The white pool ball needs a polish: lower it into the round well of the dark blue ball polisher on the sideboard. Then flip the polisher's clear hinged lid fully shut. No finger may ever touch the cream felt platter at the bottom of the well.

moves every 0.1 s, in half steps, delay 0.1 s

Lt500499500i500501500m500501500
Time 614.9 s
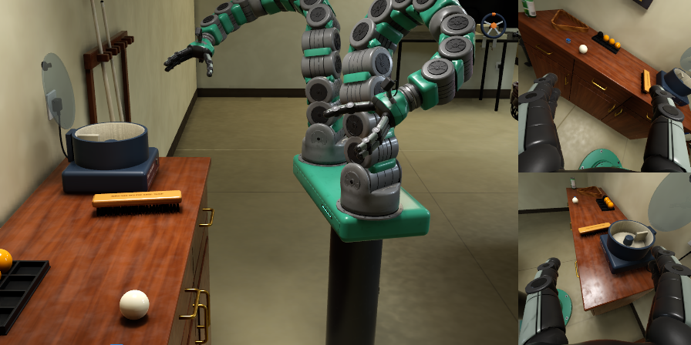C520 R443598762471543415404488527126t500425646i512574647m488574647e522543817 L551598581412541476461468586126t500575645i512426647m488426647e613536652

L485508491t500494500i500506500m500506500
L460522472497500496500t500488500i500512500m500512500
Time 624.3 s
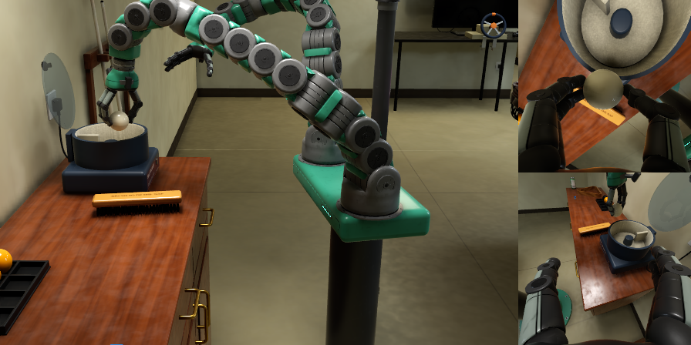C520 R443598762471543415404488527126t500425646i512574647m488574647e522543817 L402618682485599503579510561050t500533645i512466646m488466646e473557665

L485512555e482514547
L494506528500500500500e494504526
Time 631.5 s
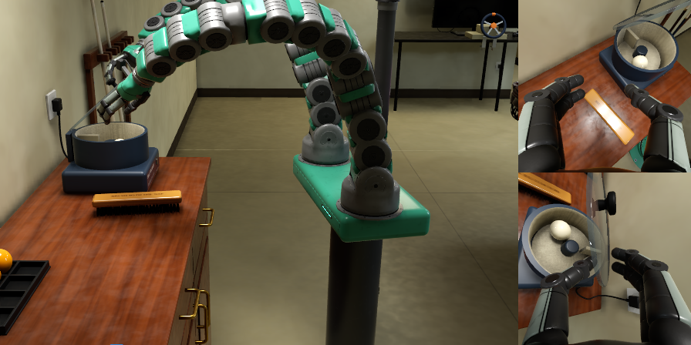C520 R393603724453556432428431492023t500478646i512519647m488519647e484540780 L410605645443571542560500580058t500538645i512463646m488463647e511541617

R535568496520478523500i500501500m500501500
R528564498517480521500t500499499
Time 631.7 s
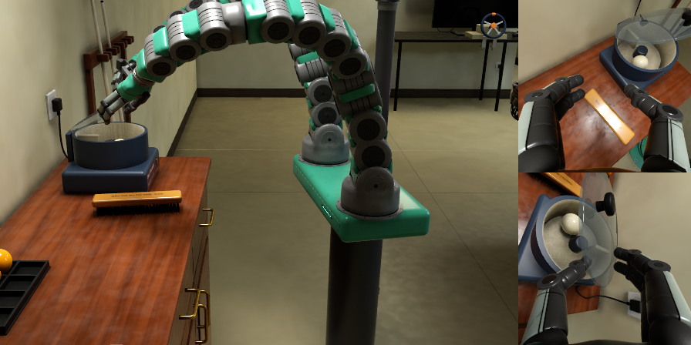C520 R398610724453557432436425482031t500472647i512521647m488521647e486543783 L410605644443571542560500580058t500538645i512463646m488463647e511541617

R518550500514484518500t500502499
R513540501511486514500t500503498m500501499
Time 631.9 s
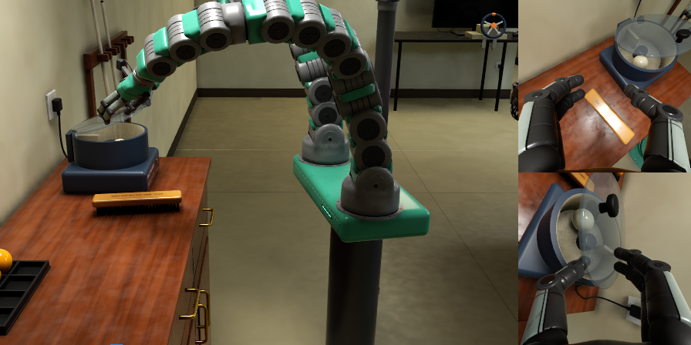C520 R401617723453557432444422473034t500470647i512521647m488521647e487547786 L410605644443571542560500580058t500538645i512463646m488463647e511541617

R512532503510488511500t500505498
R510526507508490511500
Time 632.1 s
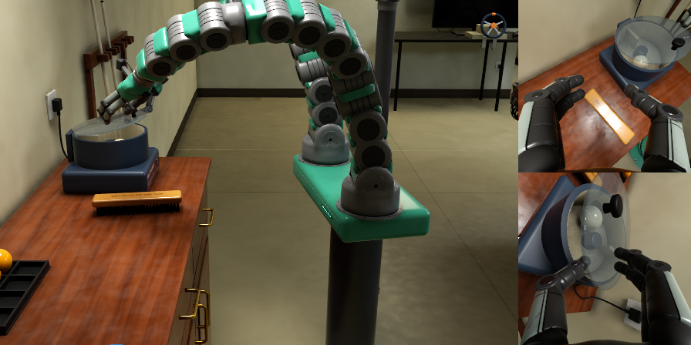C520 R402622723453557432450420467033t500471647i512522647m488521647e486550788 L410605644443571542559500580058t500538645i512463646m488463647e511541617

R510518511507492510500t500505499
R509512513506494507500t500501499i500503500m500503500
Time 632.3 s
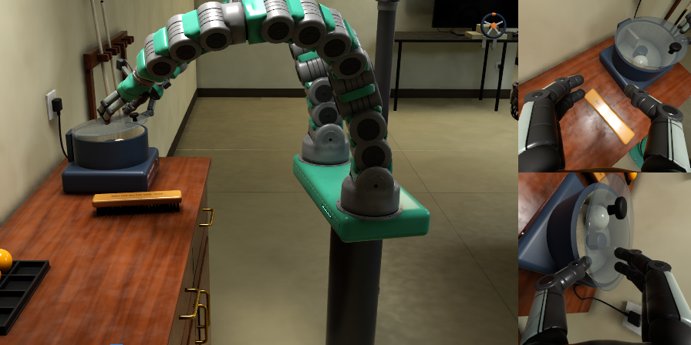C520 R403625724454557432454419463031t500473646i512522647m488522646e486552790 L410605644443571542559500580058t500538645i512463646m488463647e511541617

R510506516
R512504517
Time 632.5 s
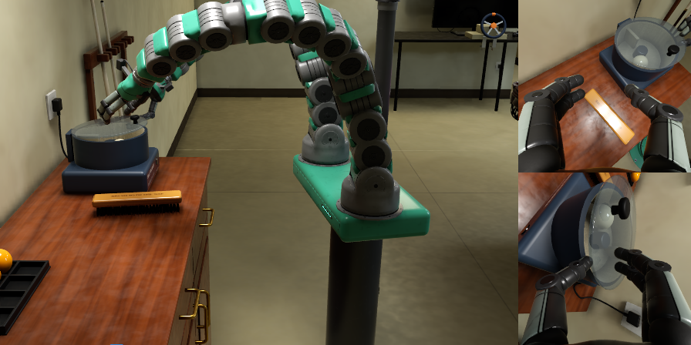C520 R404626725454557432458418461030t500475645i512522647m488522646e487554792 L410605644443571542560500580058t500538645i512463646m488463647e511541617

R512504517
R513506515t500501500
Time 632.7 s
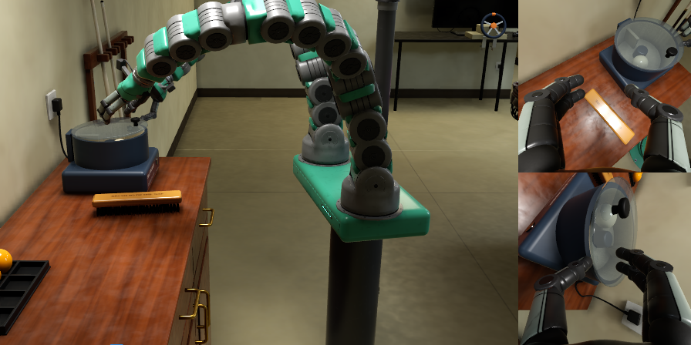C520 R406627727454557432458418460033t500474645i512524647m488524646e488554794 L410605644443571542560500580058t500538645i512463646m488463647e511541617

R509504509t500500501
hold
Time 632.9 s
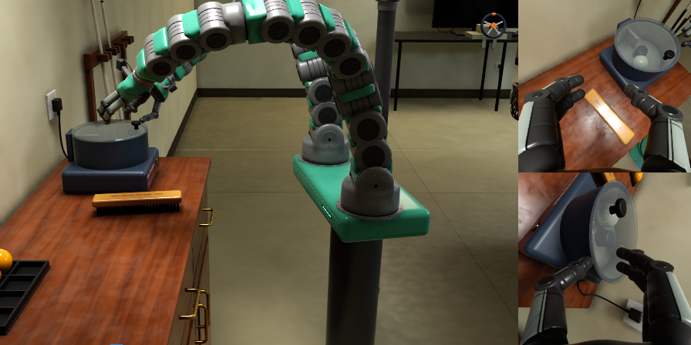C520 R407627728454557432458418460033t500474645i512524647m488525646e489554795 L410605644443571542559500580058t500538645i512463646m488463647e511541617

R500500500
hold
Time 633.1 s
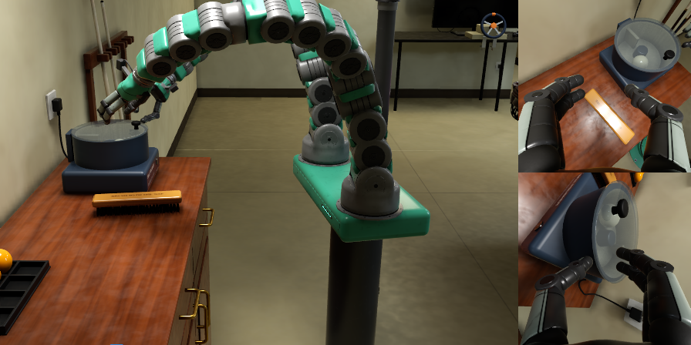C520 R407627729454557432458419460033t500474646i512525647m488525646e490554796 L410605644443571542559500580058t500538645i512463646m488463647e511541617

R503500504t500498500i500503500m500503500
R514490518t500492500i500508500m500508500
R528476535t500487500i500514500m500513500
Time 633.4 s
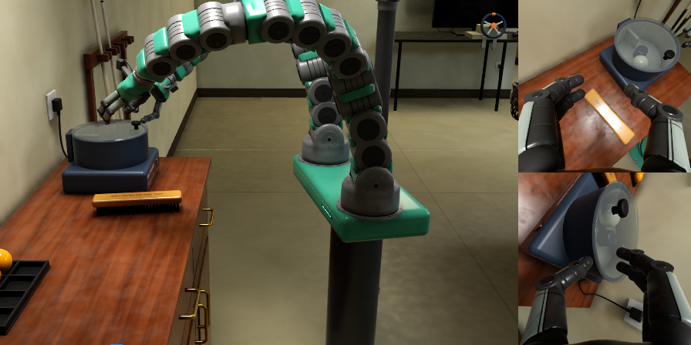C520 R407627729454557432458419460034t500474646i512525647m488525646e490554796 L410605644443571542559500580058t500538645i512463646m488463647e511541617

R536460550t500484500i500516500m500516500
R541448554
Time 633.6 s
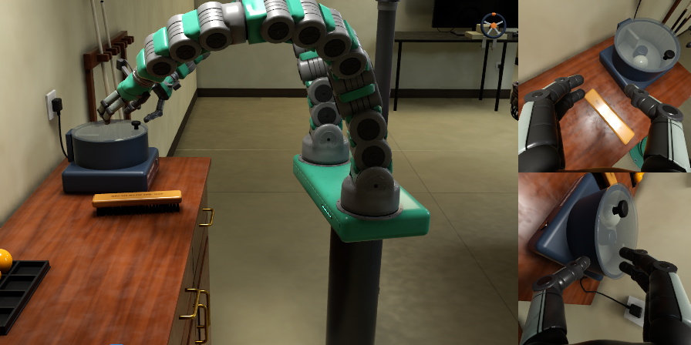C520 R410625732453557432458419460046t500468646i512531647m488531646e493552798 L410605644443571542559500580058t500538645i512463646m488463647e511541617

R542442553
R537440548
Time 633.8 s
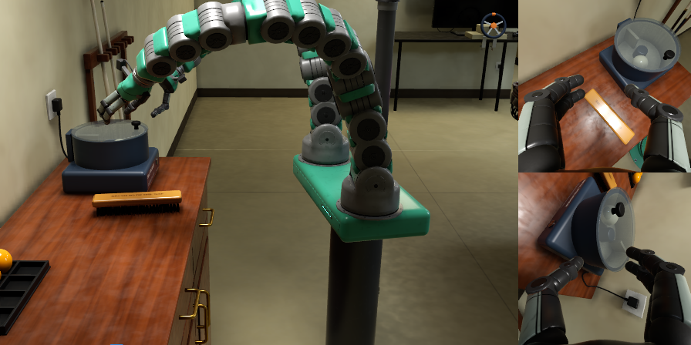C520 R414620738453557433458418460064t500458646i512540647m488540647e500549800 L410605644443571542560500580058t500538645i512463646m488463647e511541617

R529444538e544460501
R520454527e530468497
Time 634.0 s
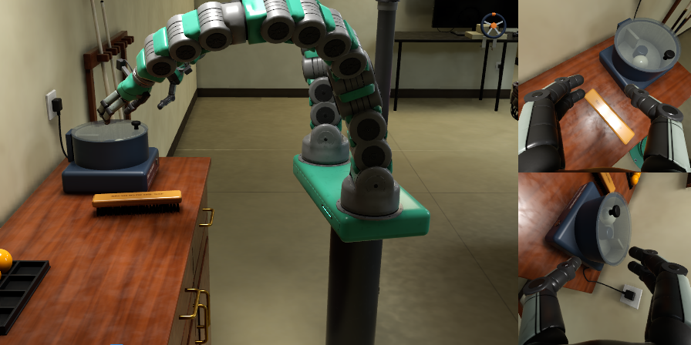C520 R418614743453557433458419460069t500456646i512542647m488543646e506545802 L410605644443571542560500580058t500538645i512463646m488463647e511541617

R511474514e516482499
Re505496503
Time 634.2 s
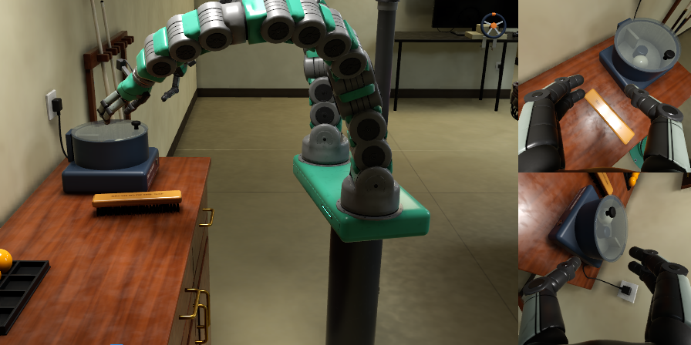C520 R420609746453557433458419460069t500456646i512543647m488543646e510541801 L410605644443571542559500580058t500538645i512463646m488463647e511541617

hold
hold
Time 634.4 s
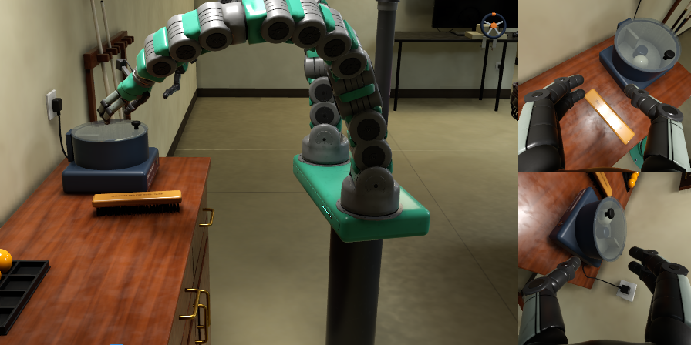C520 R421607747454557432458419460069t500456646i512543647m488543646e510540801 L410605644443571542559500580058t500538645i512463646m488463647e511541617

R499500502
hold
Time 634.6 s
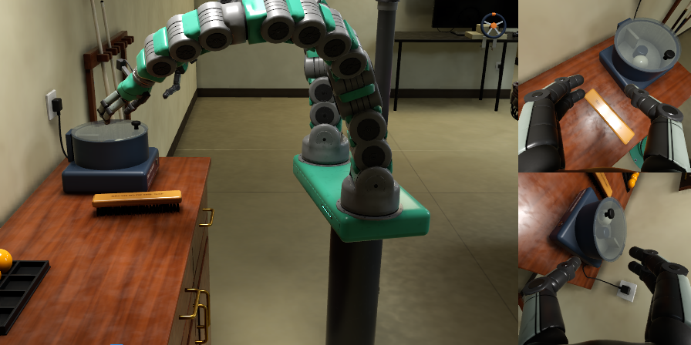C520 R421607747454557432458419460069t500456646i512543647m488543646e510541801 L410605644443571542559500580058t500538645i512463646m488463647e511541617

hold
hold
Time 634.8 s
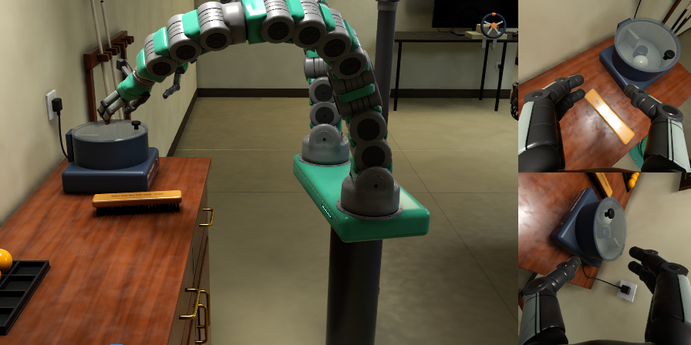C520 R421607747454557432458419460069t500456646i512543647m488543646e510541802 L410605644443571542559500580058t500538645i512463646m488463647e511541617

hold
hold
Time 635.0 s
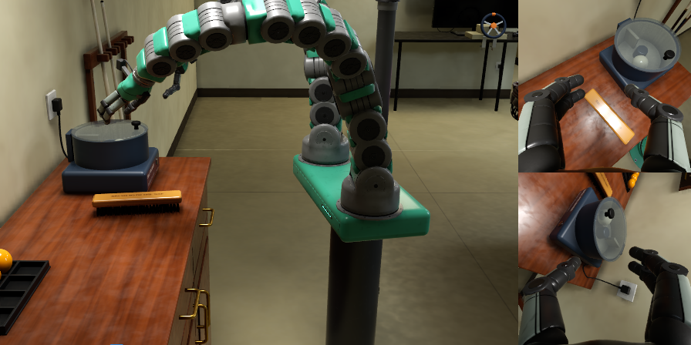C520 R421607747454557432458419460069t500456646i512543647m488543646e510541802 L410605644443571542559500580058t500538645i512463646m488463647e511541617

hold
hold
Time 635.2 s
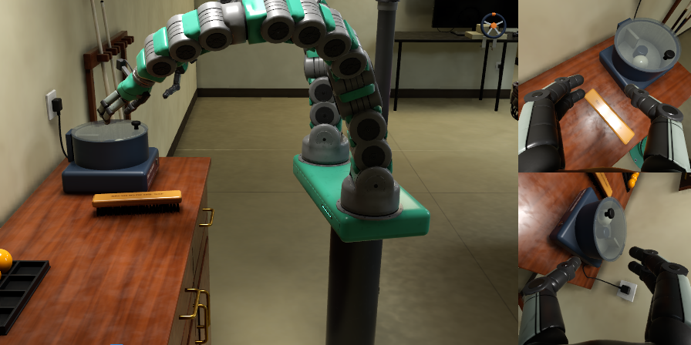C520 R421607747454557432458419460069t500456646i512543647m488543646e510541802 L410605644443571542559500580058t500538645i512463646m488463647e511541617

hold
hold
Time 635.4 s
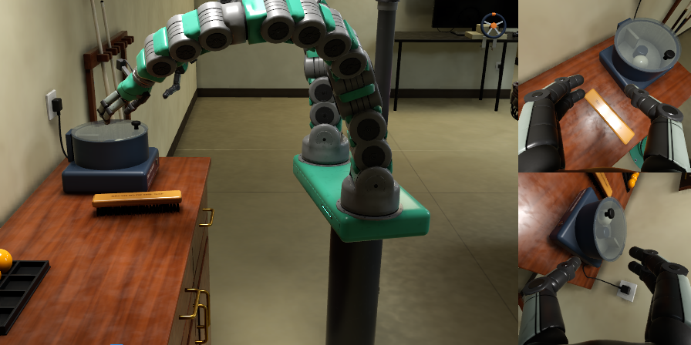C520 R421607747454557432458419460069t500456646i512543647m488543646e510541802 L410605644443571542559500580058t500538645i512463646m488463647e511541617

done
